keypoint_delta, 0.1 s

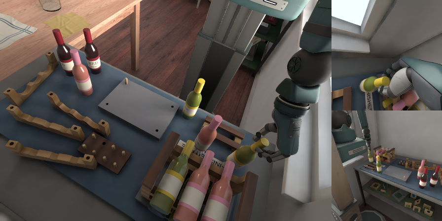R 319 431 215, -14 97 20, 21 22 -95, 17, tips 14 25 124, 23 60 126, 6 54 124. Base. Camera 1427, 11 81 58, 99 -13 0

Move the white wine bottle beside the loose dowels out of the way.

R500499500498499510502503491t501492499i499509499m500511500 B500500500
